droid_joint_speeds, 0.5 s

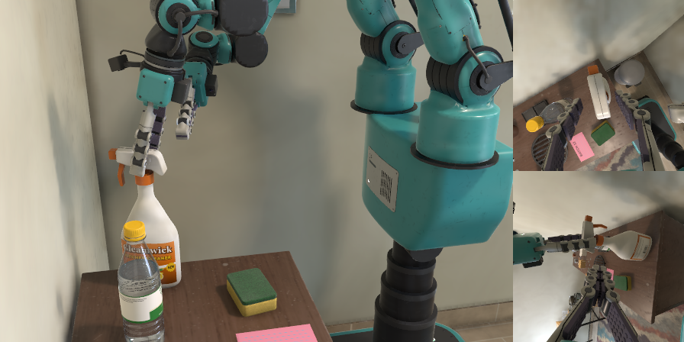R joints -9 35 148 62 67 11, 573 102 263, 26 87 -43, -12 -41 -90, 0. L joints 7 29 121 7 76 -26, 647 212 257, 25 -8 -97, -30 -95 0, 64. Torso joints 213. Camera 632 1130 616, -18 -90 -39, -98 19 0

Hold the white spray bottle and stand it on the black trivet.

[0.00, 0.00, 0.00, 0.00, 0.00, 0.00, 1.00, 0.00, 0.00, 0.00, 0.00, 0.00, 0.00, 0.79, 0.000]
